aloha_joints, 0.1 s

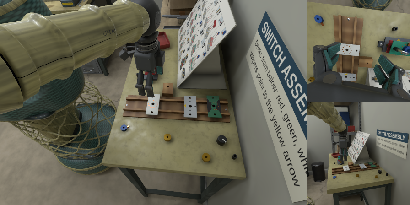R joints 134 44 56 126 -65 -72 82, 569 -143 90, 0 0 -100, 24 97 0, 100. Torso joints 426. Camera 642 -550 521, -11 59 -80, 99 7 -8
[2.334, 0.769, 0.969, 2.197, -1.140, -1.265, 1.437, 0.89, 0.426]

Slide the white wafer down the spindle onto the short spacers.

[2.308, 0.834, 0.942, 2.215, -1.205, -1.278, 1.264, 0.96, 0.425]
